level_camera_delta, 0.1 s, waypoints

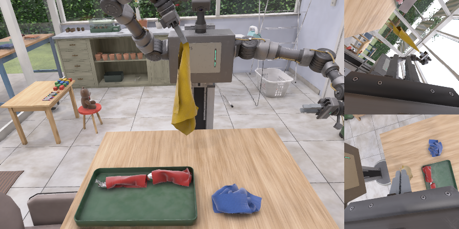R 38 206 999, 47 88 -3, -6 0 -100, 2. L 575 527 980, -100 -2 2, 1 -87 -50, 19. Base. Camera 756, -2 48 88, 100 4 0

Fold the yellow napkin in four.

R500500500499500501498 L500500500499499501500
